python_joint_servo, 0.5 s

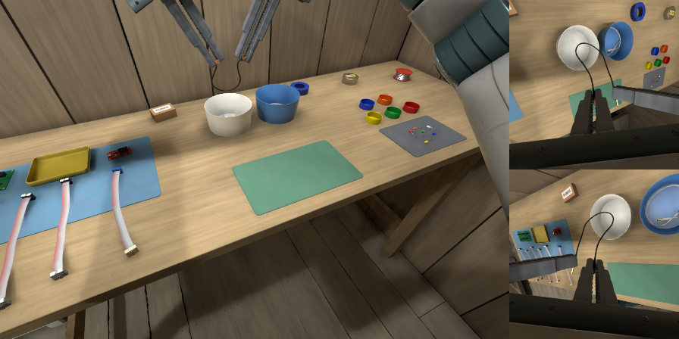R joints 103 14 -64 67 -64 104 60, 621 20 206, -20 44 -88, 5 -89 -45, 6. L joints 106 33 -70 90 -65 91 89, 607 77 204, 4 -47 -88, 39 -81 45, 6. Torso joints 459. Base. Head 0 44. Camera 138 1 368, 72 0 -70, 0 -100 0
right.servo_j([1.793, 0.246, -1.122, 1.175, -1.126, 1.808, 1.054])
right.gripper.move(0.006)
left.servo_j([1.854, 0.571, -1.229, 1.562, -1.130, 1.594, 1.549])
left.gripper.move(0.006)
torso.move(0.459)
base.move(0.000, 0.000, 0.000)
head.move(-0.001, 0.769)

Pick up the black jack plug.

right.servo_j([1.764, 0.212, -1.205, 1.083, -1.084, 1.821, 0.999])
right.gripper.move(0.000)
left.servo_j([1.778, 0.569, -1.244, 1.517, -1.105, 1.590, 1.505])
left.gripper.move(0.001)
head.move(-0.001, 0.766)
